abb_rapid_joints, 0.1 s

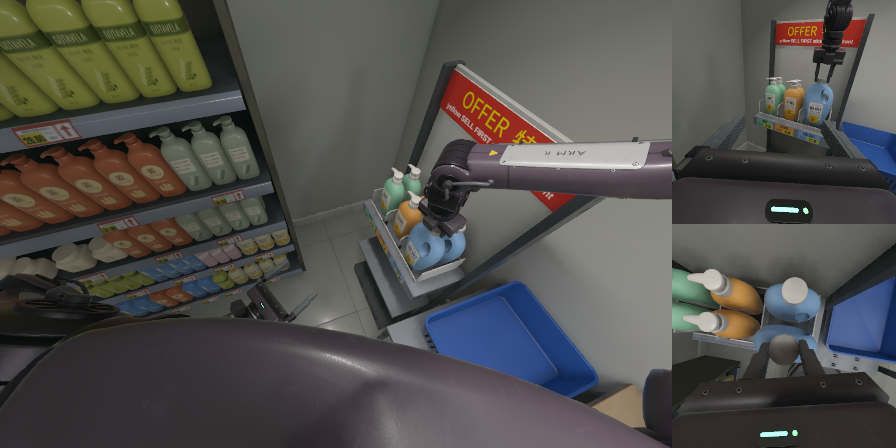R joints 105 29 -126 99 -68 -9 24, 520 -208 469, 23 -25 -94, -72 -70 1, 41. L joints 16 62 -110 108 72 20 -138, 307 152 433, 81 -59 0, -59 -81 0, 110. Torso joints 923. Base. Camera 126 13 1020, 54 10 -84, 19 -98 0
T_ROB_R: MoveAbsJ [104.9,29.0,-126.2,99.5,-68.1,-9.5,24.3], vmax, fine, tool0;
T_ROB_R: g_MoveTo 41.4;
T_ROB_L: MoveAbsJ [15.5,62.5,-109.9,108.0,72.0,20.4,-138.2], vmax, fine, tool0;
T_ROB_L: g_MoveTo 110.0;
Set_torso [922.6];
Set_base [0.0,0.0,0.0];

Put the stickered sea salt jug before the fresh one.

T_ROB_R: MoveAbsJ [105.3,29.2,-126.0,100.1,-68.5,-9.6,24.7], vmax, fine, tool0;
T_ROB_R: g_MoveTo 31.5;
T_ROB_L: MoveAbsJ [15.4,62.5,-109.9,107.9,72.1,20.5,-138.2], vmax, fine, tool0;
Set_base [0.2,0.1,0.0];
